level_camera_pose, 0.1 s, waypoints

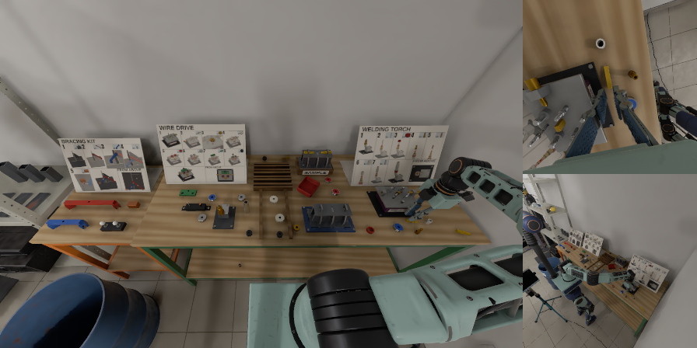R 641 678 385, 0 100 0, -1 0 -100, 16. Base. Camera 731, 0 74 68, 100 0 0
R660669346500600500499500400016 B500500500

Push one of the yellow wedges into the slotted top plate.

R660671346499600500500500400016 B500499500
